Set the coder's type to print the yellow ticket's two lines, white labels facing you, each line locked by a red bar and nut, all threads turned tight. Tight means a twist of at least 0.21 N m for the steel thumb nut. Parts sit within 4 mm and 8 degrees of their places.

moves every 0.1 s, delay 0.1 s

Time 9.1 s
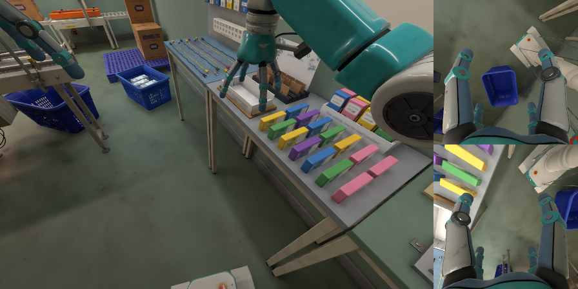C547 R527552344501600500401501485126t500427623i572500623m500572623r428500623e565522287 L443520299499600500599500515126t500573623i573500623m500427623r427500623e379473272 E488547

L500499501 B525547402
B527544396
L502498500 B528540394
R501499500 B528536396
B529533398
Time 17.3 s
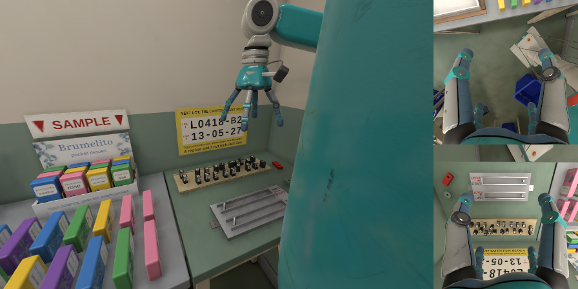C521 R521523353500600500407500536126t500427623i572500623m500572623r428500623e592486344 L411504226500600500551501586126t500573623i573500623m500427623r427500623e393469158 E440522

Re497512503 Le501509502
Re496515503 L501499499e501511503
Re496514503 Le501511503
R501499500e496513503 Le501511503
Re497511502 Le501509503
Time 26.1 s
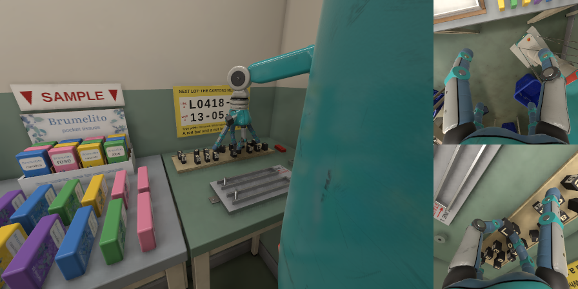C522 R523559381500600501464500593018t500485623i583500619m500516623r415500618e584480353 L413490229500600499551501586126t500573623i573500623m500427623r427500623e396463164 E440522

R529499473499498500500i504500497m500494497r498500499e480412491
R526499475499498500500t500504498i504500497e465423490
R526499477500498500500i504500497m500495498r496500497e470446489
R527498479t500505498m500494497e483464488
R525498479500499501500t500506497m500492496r497500498
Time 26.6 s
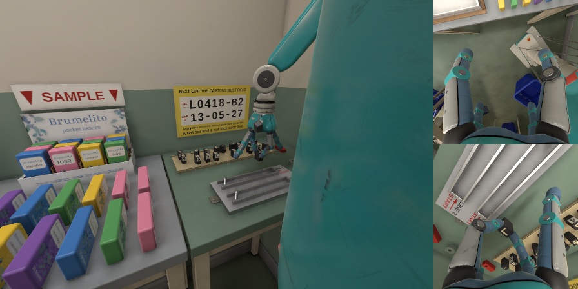C522 R538559368501600500461500592018t500484623i584500618m500516623r415500618e572445347 L413490229500600500551501586126t500573623i573500623m500427623r427500623e396463164 E440522

R518498484i503500498r498500499
R511499491500499500500m500491496r499500499
Rt500507497i502500499m500490496
R502499499t500508496i501500499m500489495r501500501
Rr504500502
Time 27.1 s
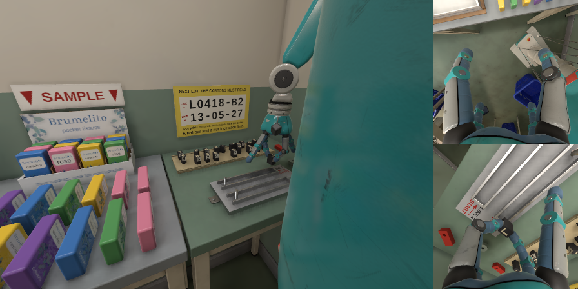C522 R543558363500600500459500591018t500485623i585500618m500516622r414500617e570440345 L413490229500600500551501586126t500573623i573500623m500427623r427500623e396463164 E440522

hold
Rt500507497i497500502m500490496r503500502
Ri496500502r504500502
hold
Rt500506497m500491496r502500501
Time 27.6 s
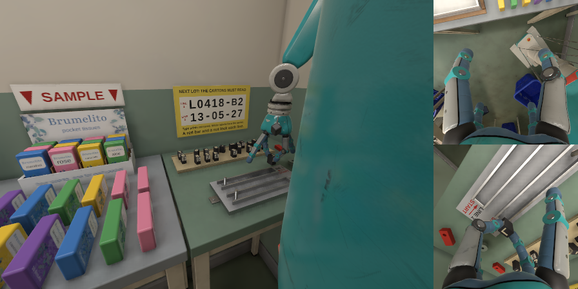C522 R543558363500600500459500591018t500485623i582500619m500516623r420500620e570440345 L413490229500600500551501586126t500573623i573500623m500427623r427500623e396463164 E440522

Rt500505498i497500501m500493497r501500500
Rt500504498m500494497
Ri499500500r500500499
Rt500503499i503500499m500495498r497500498
R503499499i504500498r496500498
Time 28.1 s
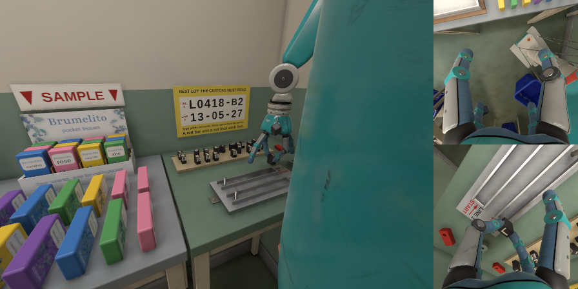C522 R543558363500600500459500591018t500484623i579500620m500516623r421500620e570440345 L413490229500600500551501586126t500573623i573500623m500427623r427500623e396463164 E440522

R504499499t500505498m500493497
R503500500m500494497
R501502500m500494498
R500507500t500504498i501500499m500495498r499500500
R500511500i502500499r498500499
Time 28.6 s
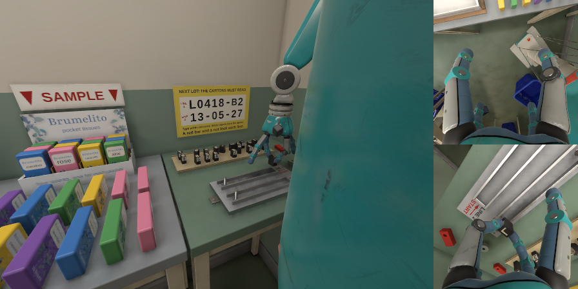C522 R544560363500600500459500591018t500485623i582500618m500516623r417500618e571442346 L413490229500600500551501586126t500573623i573500623m500427623r427500623e396463164 E440522

R501513500t500503499i503500499m500495498
R501512500i503500498r498500498
R502509500i502500499r497500498
R502505501i502500498m500496499
R502502501t500503499m500497499r497500498
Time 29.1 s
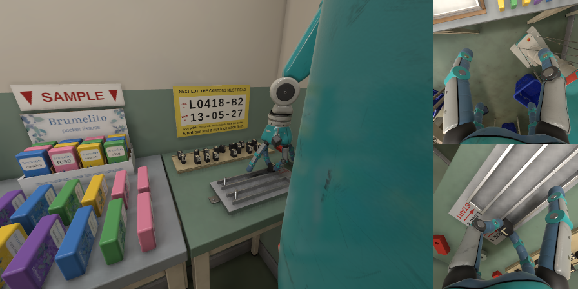C522 R544566363500600500459500591019t500484623i586500616m500516623r414500616e574448349 L413490229500600500551501586126t500573623i573500623m500427623r427500623e396463164 E440522

R501500500t500502499i503500498r497500498
Ri504500498m500498499r497500498
Rt500501499i504500497r497500498
Ri503500498m500499499r497500498
Rt500502499m500497499r497500498
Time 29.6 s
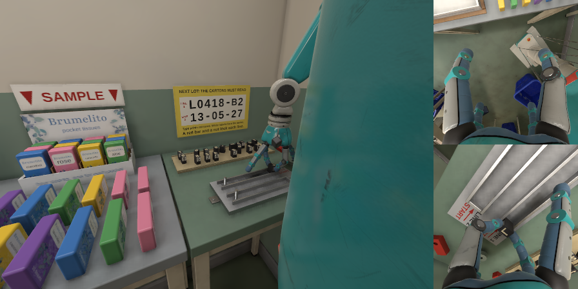C522 R545567363500600500459500591019t500484623i591500613m500517623r410500614e574448349 L413490229500600500551501586126t500573623i573500623m500427623r427500623e396463164 E440522

Ri501500500m500498499r499500499
Rt500501500i498500501m500499500r501500501
Rt500499500m500501500r502500501
Rt500497500m500503500r502500501
Rt500496500m500504500
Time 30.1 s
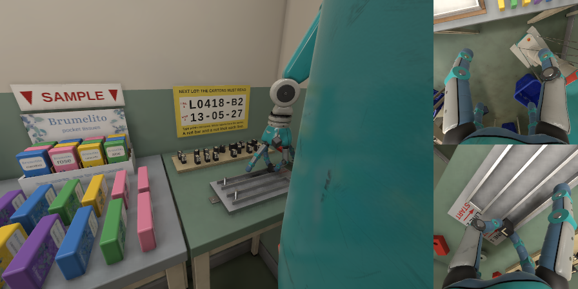C522 R545567363500600500459500591022t500483623i590500614m500518623r411500614e574448349 L413490229500600500551501586126t500573623i573500623m500427623r427500623e396463164 E440522

hold
Rt500497500i503500498r496500497
Ri505500497r495500496
R500497500t500499500i505500496r495500496
R500491500r496500497
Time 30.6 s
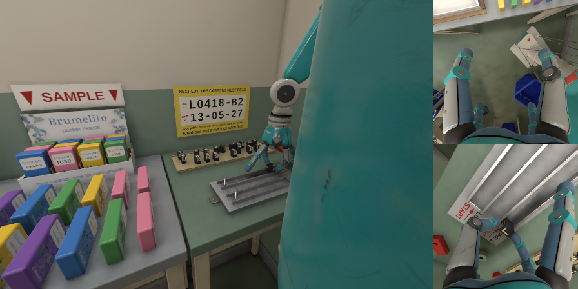C522 R545566363500600500459500591029t500479623i594500610m500521623r407500611e574448349 L413490229500600500551501586126t500573623i573500623m500427623r427500623e396463164 E440522

R500487501500499500500i502500498r497500498
R498488505500496500500i503500497
R494492511500492500500
R490496521500485500500
R485498530500477500500
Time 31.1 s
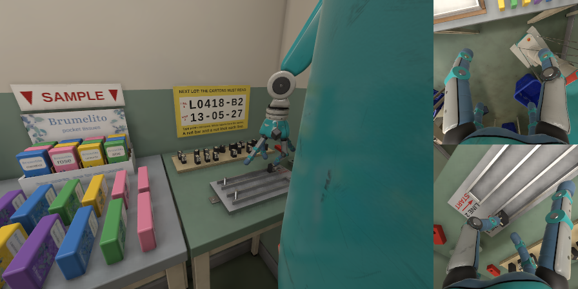C522 R543562367500600500451500587029t500479623i594500611m500521623r404500609e573445347 L413490229500600500551501586126t500573623i573500623m500427623r427500623e396463164 E440522

R480499539500471500500
R477499545500467500500
R477498548501466500500
R479499546501467500500
R481499539501471500500
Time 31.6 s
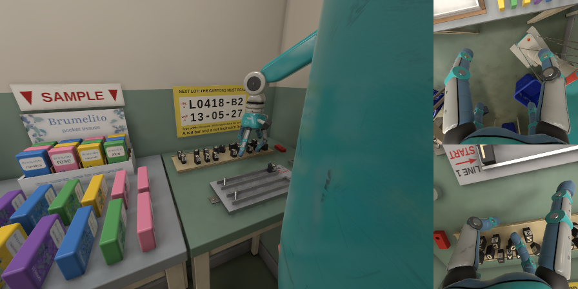C522 R530562393500600500409500542029t500479623i594500611m500521623r404500609e583477354 L413490229499600500551501586126t500573623i573500623m500427623r427500623e396463164 E440522

R484499530500477500500
R489499520500484500500
R494499512501490500500
hold
hold
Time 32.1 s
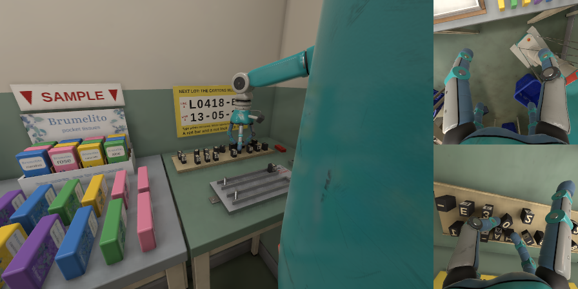C522 R525562403500600500401500516029t500479623i594500611m500521623r404500609e577488356 L413490229499600500551501586126t500573623i573500623m500427623r427500623e396463164 E440522

hold
R500498500
hold
hold
hold
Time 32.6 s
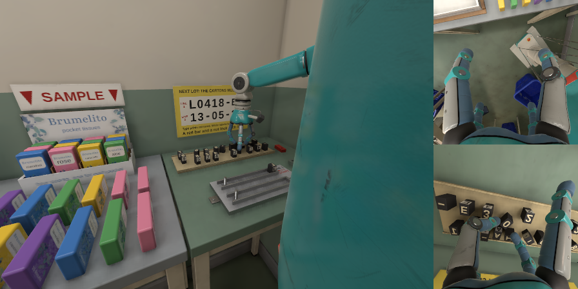C522 R525562403500600500401500516029t500479623i594500611m500521623r404500609e577488357 L413490229500600500551501586126t500573623i573500623m500427623r427500623e396463164 E440522

R500502500
R499505500
R499508500
R500509500500501500500
R500508500
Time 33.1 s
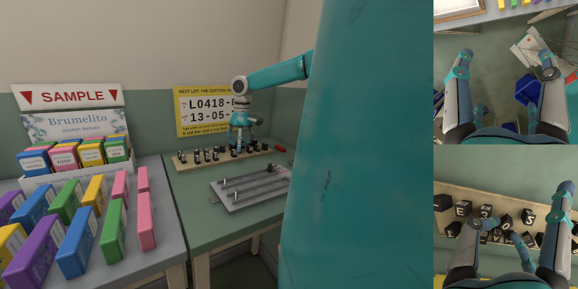C522 R524566403500600500401500517029t500479623i594500611m500521623r404500609e576491357 L413490229500600500551501586126t500573623i573500623m500427623r427500623e396463164 E440522

R501505500
R501503499
hold
R500499500
hold
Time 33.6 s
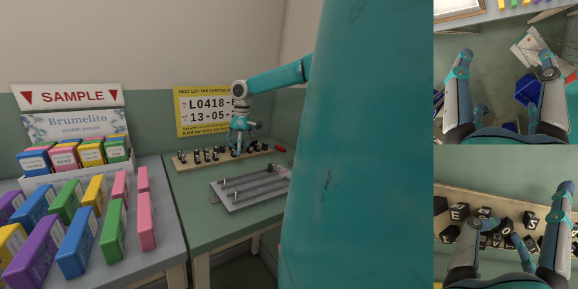C522 R524567403500600500401500517029t500479623i594500611m500521623r404500609e575492357 L413490229500600500551501586126t500573623i573500623m500427623r427500623e396463164 E440522

Rt500504500m500496500
Rt500505500m500495500
Rt500505500
Rt500505500m500495500
Rt500503498i502500498m500495498
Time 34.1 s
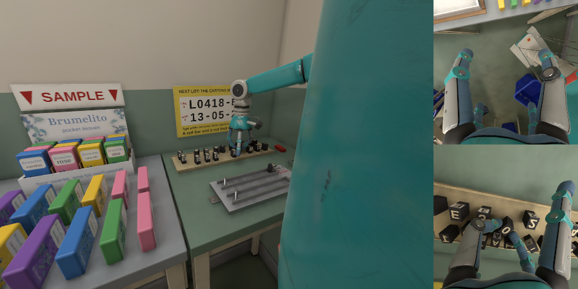C522 R524567403500600500401500517019t500484623i594500611m500516623r404500609e575492357 L413490229500600500551501586126t500573623i573500623m500427623r427500623e396463164 E440522

Rt500512494i501500499m500483491r502500501
Rt500503499i503500498m500495498r500500499
Rt500510495i501500499m500486493r501500501
Rt500518489i499500501m500476484r504500503
Rt500521486i495500504m500472479
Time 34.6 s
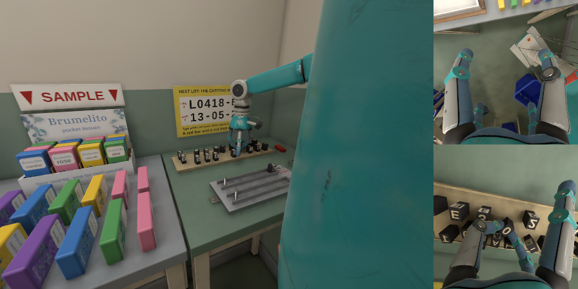C522 R524567403500600500401500517011t500488622i594500611m500512621r405500610e575492357 L413490229500600500551501586126t500573623i573500623m500427623r427500623e396463164 E440522

R501497499t500519488i495500504m500474482r505500504
R501492499t500517489i495500504m500476483r505500504
R500485500t500516490i495500504m500477485r506500504
R500481500i495500504m500478485
R501479499t500515491m500478486r506500504
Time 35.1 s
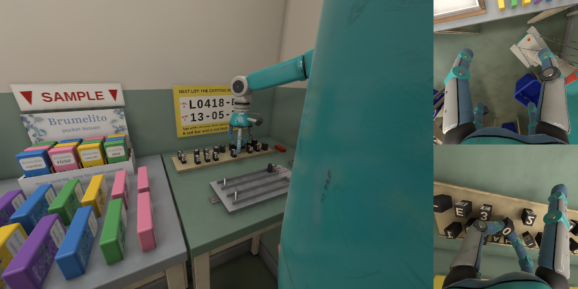C522 R524562403500600500401500517010t500488622i587500616m500512621r414500616e576489357 L413490229500600500551501586126t500573623i573500623m500427623r427500623e396463164 E440522

R502484497500504500500i498500501m500479486r506500503
R502490494500511500500m500479487r506500503
R504496487500521500500i499500500r506500503
R505498481500530500500i497500502m500480487r505500502
R507498476499539500500t500514491i496500502r504500502
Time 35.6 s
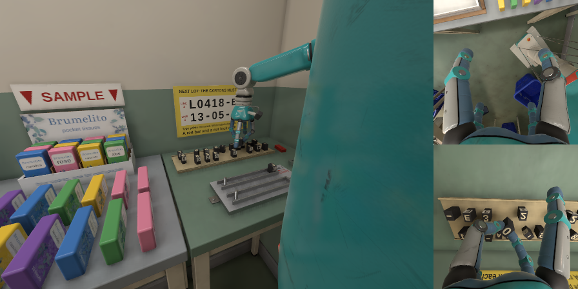C522 R525558398500600501411500545010t500488622i583500618m500512622r422500621e580482355 L413490229500600500551501586126t500573623i573500623m500427623r427500623e396463164 E440522

R508498473499546500500t500514492i496500502
R507499471500550500500i498500501m500480488
R507499470500550500500i497500501
R508499470499550500500i497500501
R508499470499550500500
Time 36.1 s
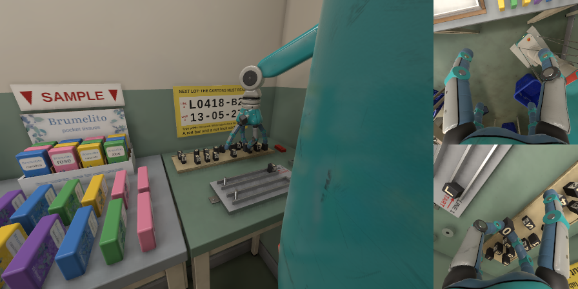C522 R529558382500600500480500598010t500488622i578500621m500512622r425500622e582466352 L413490229500600500551501586126t500573623i573500623m500427623r427500623e396463164 E440522

R508499470500550500500t500513492i497500501m500481488
R508498471500550500500
R508499471499550500500
R508499471499549500500
R507499474500544500500e490482494
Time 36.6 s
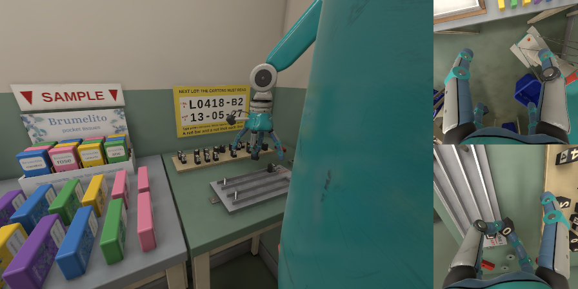C522 R533558366500600500567500575010t500488622i575500622m500512622r425500622e574448348 L413490229499600500551501586126t500573623i573500623m500427623r427500623e396463164 E440522

R505498479500536500500e492487495
R504499486500525500500
R503499491500515500500
R501499496500507500500
hold
